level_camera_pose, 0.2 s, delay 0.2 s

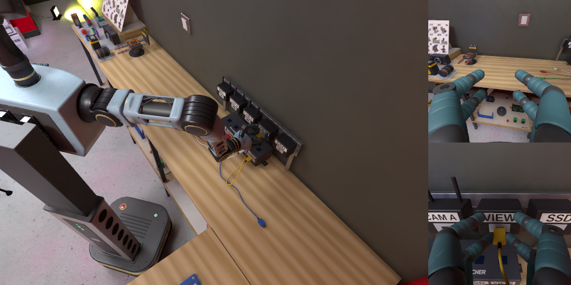R 193 816 689, 79 20 57, 59 -1 -81, 41, tips 19 -29 131, 19 29 131, -19 14 129, -19 -15 130. L -801 728 1009, 72 21 67, 68 0 -73, 44, tips 19 30 131, 19 -30 131, -19 -30 131, -19 30 131. Base. Camera 1852, 0 79 62, 100 0 0
R548704422579520557559499419041t500500500i500500500m500500500r500500500 L300682502572521567568500427044t500500500i500500500m500500500r500500500 B500500500

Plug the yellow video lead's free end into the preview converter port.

R551704424580520557559499419041m500453456r500547456
